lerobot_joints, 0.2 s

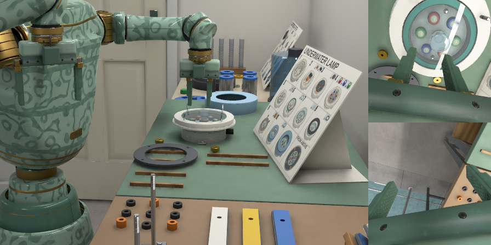R joints 125 83 -84 127 -127 143 -147, 358 -370 1038, -1 0 -100, 67 75 -1, 110. L joints 101 32 -82 102 130 -119 39, 504 124 931, 0 -1 -100, 95 32 0, 42. Torso joints 233. Base. Camera 1089 -1316 1319, -39 88 -28, 91 40 0
{"right_j1.pos": 124.7, "right_j2.pos": 83.2, "right_j3.pos": -84.2, "right_j4.pos": 127.0, "right_j5.pos": -126.7, "right_j6.pos": 143.4, "right_j7.pos": -147.3, "right_grip.pos": 100, "left_j1.pos": 100.9, "left_j2.pos": 32.2, "left_j3.pos": -82.4, "left_j4.pos": 102.3, "left_j5.pos": 130.3, "left_j6.pos": -119.0, "left_j7.pos": 39.2, "left_grip.pos": 38, "t1.pos": 232.9, "forward.pos": 0.0, "left.pos": 0.0, "turn_left.pos": 0.0}

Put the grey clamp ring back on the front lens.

{"right_j1.pos": 124.7, "right_j2.pos": 83.2, "right_j3.pos": -84.2, "right_j4.pos": 127.0, "right_j5.pos": -126.7, "right_j6.pos": 143.4, "right_j7.pos": -147.3, "right_grip.pos": 100, "left_j1.pos": 103.8, "left_j2.pos": 24.0, "left_j3.pos": -84.7, "left_j4.pos": 101.8, "left_j5.pos": 131.6, "left_j6.pos": -117.0, "left_j7.pos": 46.0, "left_grip.pos": 38, "t1.pos": 232.8, "forward.pos": -0.1, "left.pos": 0.0, "turn_left.pos": 0.0}
